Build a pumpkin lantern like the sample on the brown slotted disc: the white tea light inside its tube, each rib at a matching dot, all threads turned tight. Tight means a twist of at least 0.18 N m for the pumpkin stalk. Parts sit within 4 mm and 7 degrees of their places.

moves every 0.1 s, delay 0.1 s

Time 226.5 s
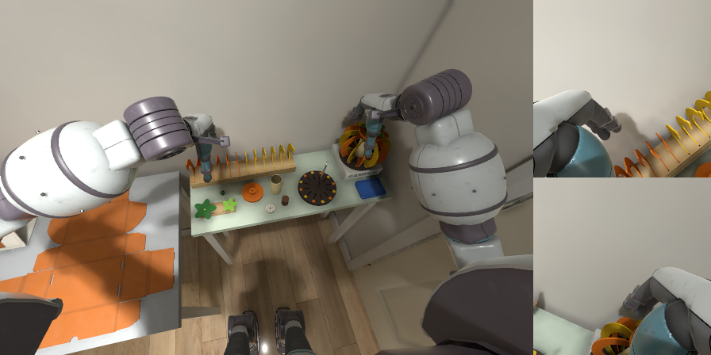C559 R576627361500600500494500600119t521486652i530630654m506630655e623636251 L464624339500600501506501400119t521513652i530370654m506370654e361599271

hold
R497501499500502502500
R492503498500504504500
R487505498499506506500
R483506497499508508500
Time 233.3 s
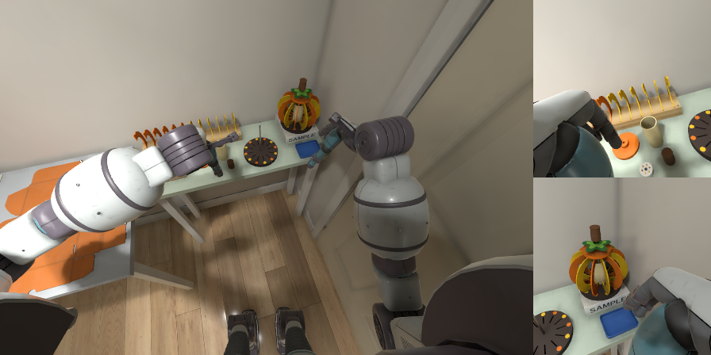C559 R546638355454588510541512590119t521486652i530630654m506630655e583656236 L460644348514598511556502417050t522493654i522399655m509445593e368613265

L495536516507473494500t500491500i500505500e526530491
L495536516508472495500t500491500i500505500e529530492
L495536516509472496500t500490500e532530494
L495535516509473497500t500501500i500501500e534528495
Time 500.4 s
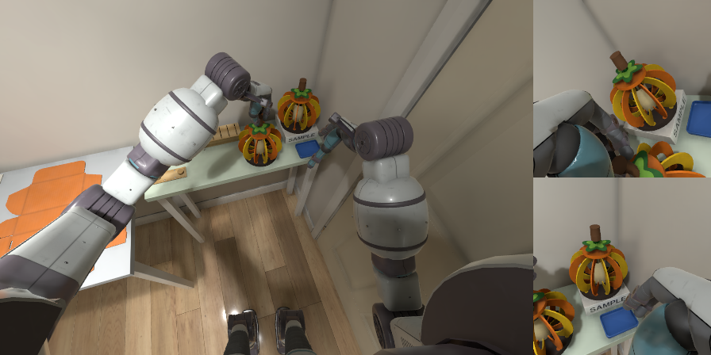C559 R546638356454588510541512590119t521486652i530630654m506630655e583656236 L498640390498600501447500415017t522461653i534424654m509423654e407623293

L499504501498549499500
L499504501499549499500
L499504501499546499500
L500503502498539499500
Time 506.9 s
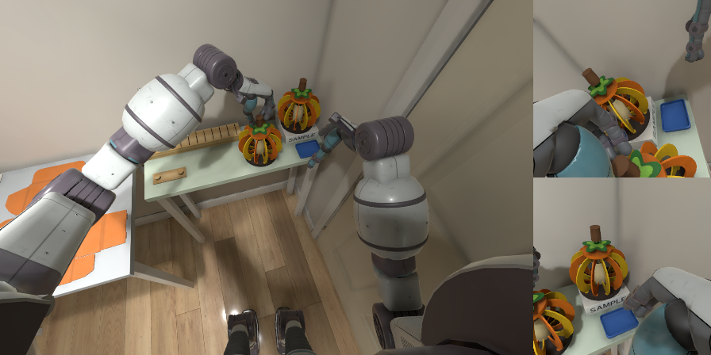C559 R546638356454588510541512590119t521486652i530630654m506630655e583656236 L497639390499600500430499428031t522468653i533416654m509416654e399613298

L501500500501449501500
L502501500501448501500
L502500500501450501500t500497500i500501500m500501500
L502500500501457502500t500494500i500504500m500505500
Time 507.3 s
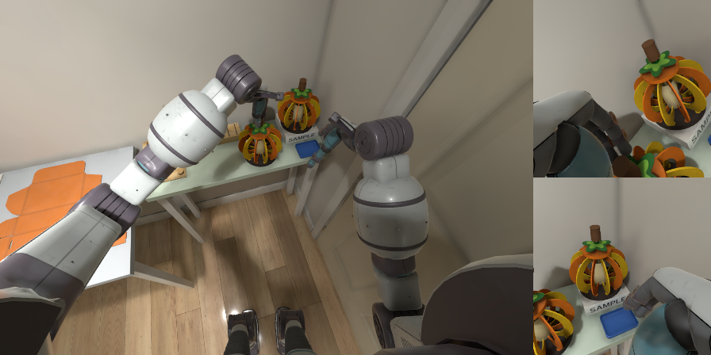C559 R545638356454588510541512590119t521486652i530630654m506630655e583656236 L498639390501600499496499400031t522468653i533416654m509416654e410623294

L501500500501466502500
L500500500500480502500t500495500i500504500m500505500
Lt500501500i500504500m500505500
Li500504500m500505500
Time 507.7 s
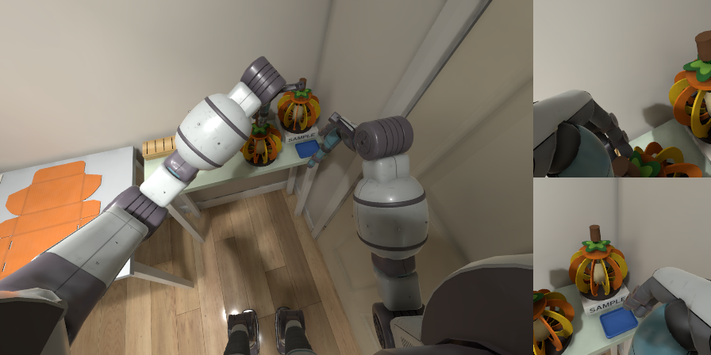C559 R545638356454588510541512590119t521486652i530630654m506630655e582656236 L498639390501600500536500407022t521463653i533421654m509421654e424628295

L500501500t500499500i500499500m500501500
Lt500491498i500502499m500501499
Lt501483496i499505499m500504498
Lt501485496i499506498
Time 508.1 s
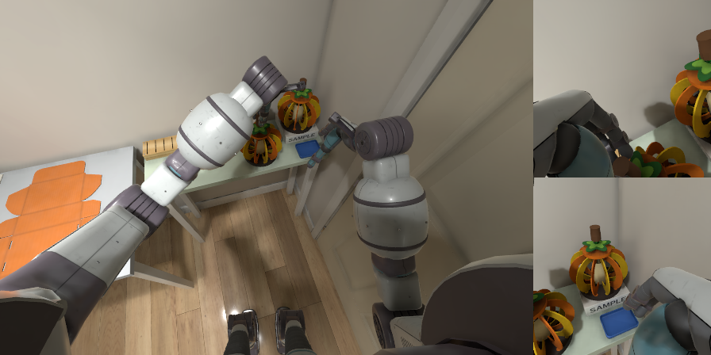C559 R545638356454588510541512590119t521486652i530630654m506630655e583656236 L498639390500600500535500406020t521462653i534422654m509423654e425628296

L500501500m499506498
L500501500i499506498
hold
Li499507498
hold
L500502500500502500500t502486496m500506497
L500504500500505500500m500507497e491498499
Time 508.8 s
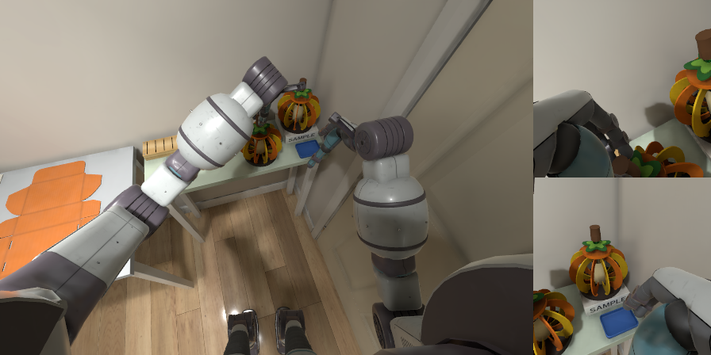C559 R545638356454588510541512590119t521486652i530630654m506630655e583656236 L498639390500600500535500406018t521461653i534422654m508423654e425628296

L500505500500514500500t502485496i499508498
L499505500500526500500t502483495i499509498m500508497
L499506500499537500500
L499506500499544499500t501483495
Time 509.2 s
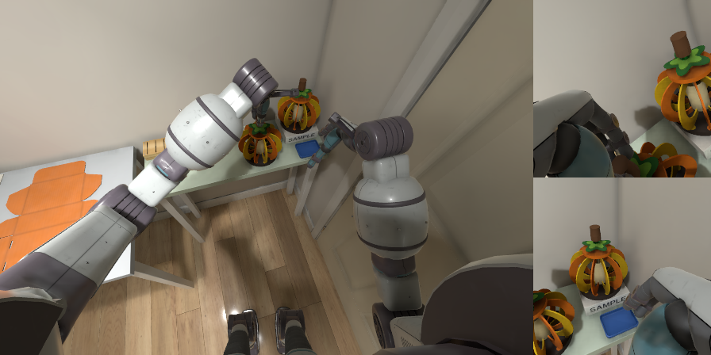C559 R545638356454588510541512590119t521486652i530630654m506630655e583656236 L498640390499600501509501400017t522460653i534422654m508424654e418626295

L500505500499548499500e458481499
L500505500499549499500e462477503
L500505501499549499500
L500505501499548498500
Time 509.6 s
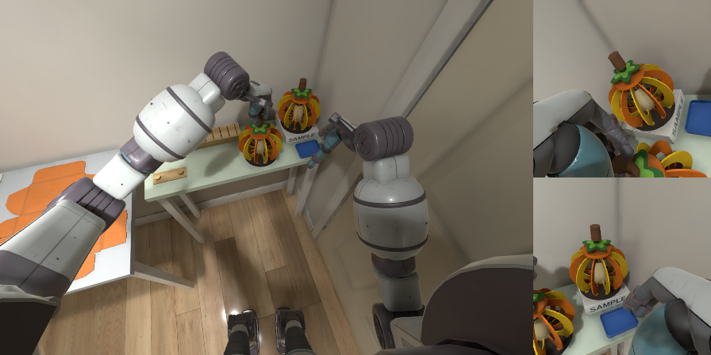C559 R546638356454588510541512590119t521486652i530630654m506630655e583656236 L498640390498600501445500417016t522460653i534423654m508424653e402618296

L500505500499547498500
L500505500498547499500
L501505501498544499500
L501504500498538499500
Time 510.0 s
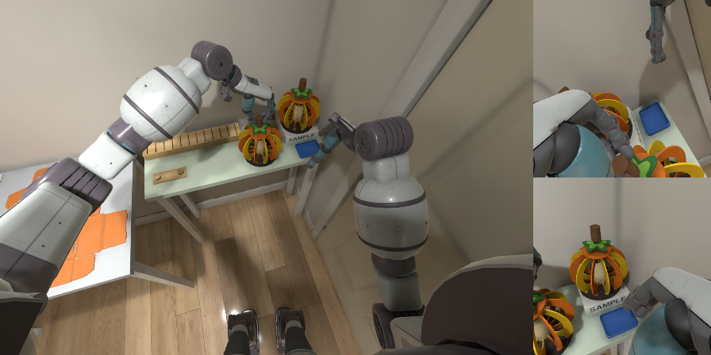C559 R546638356454588510541512590119t521486652i530630654m506630655e583656236 L497640391499600502405499469016t522460653i534423654m508424653e398608302

L501504500499529499500t500489497i499505498m500504499
L501504500499518500500t500498500i500501500m500501500
L501503499499508500500t500501500i500499500m500499500
hold
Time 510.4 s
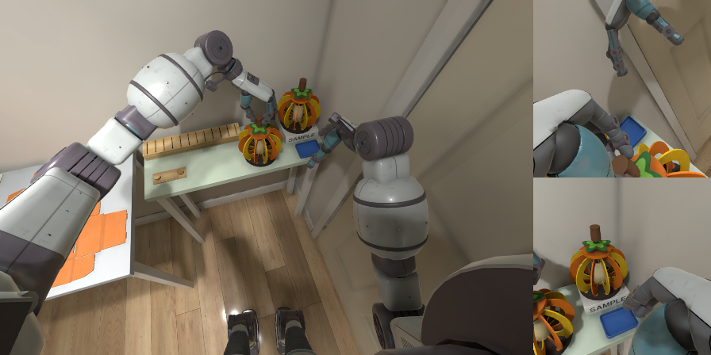C559 R545638356454588510541512590119t521486652i530630654m506630655e583656236 L498640391500600501400500504018t522462653i534423654m508424654e403604308

Li500499500m500499500
Lt500500499i500498500m500499500
Lt500503500i500495500m500495500
Lt500504500m500495500
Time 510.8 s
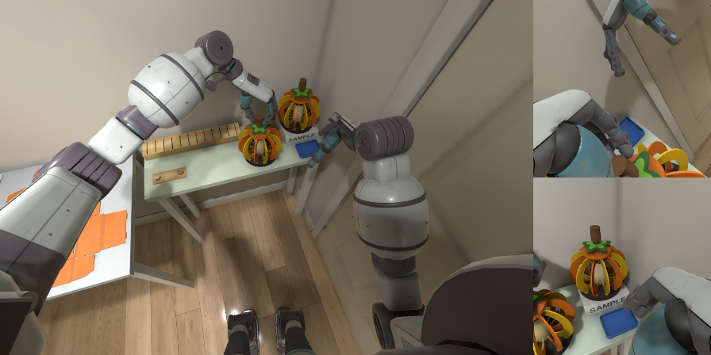C559 R546638356454588510541511590119t521486652i530630654m506630655e583656236 L498640390500600501400500505022t522464653i534421654m508422654e404604309

hold
hold
L500499500500490500500
L499496500500474501500
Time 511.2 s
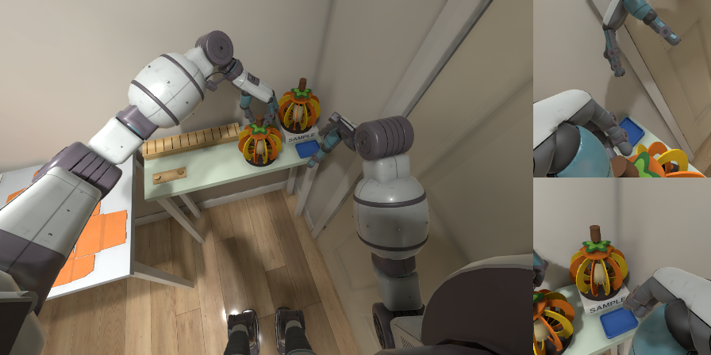C559 R545638356454588510541512590119t521486652i530630654m506630655e583656236 L498640390500600500400500504029t521467653i534417654m508417654e404604309

L499496499500462501500m501499500e484515478
L500498499501456500500m501499501e495529472
L501501499501453500500t500501500e502534472
L501502499501452500500
